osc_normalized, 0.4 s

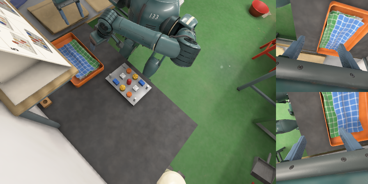R 350 -269 195, 4 34 -94, 99 -12 0, 80. L 374 -67 197, -3 -34 -94, 99 -11 1, 79. Base. Camera 691 309 800, -37 -11 -92, -62 77 16

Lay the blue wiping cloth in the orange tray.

done
